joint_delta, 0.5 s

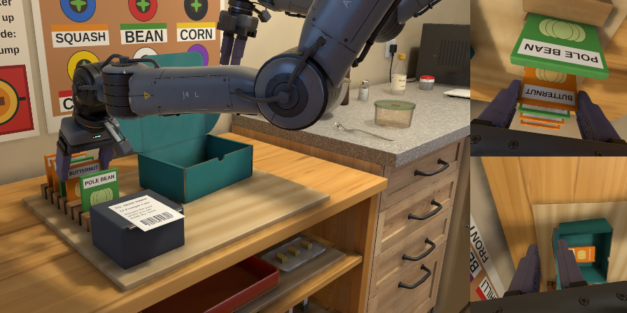R joints 45 -10 11 63 -37 -102 -56, 668 -141 274, 14 14 -98, -99 0 -14, 26. L joints 23 1 15 68 -14 -62 -8, 658 315 104, 49 -7 -87, 13 99 0, 75. Torso joints 777. Base. Camera -111 760 406, 61 -73 -31, -76 -65 1

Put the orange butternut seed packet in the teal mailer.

L503489511572483426510497 B500500500
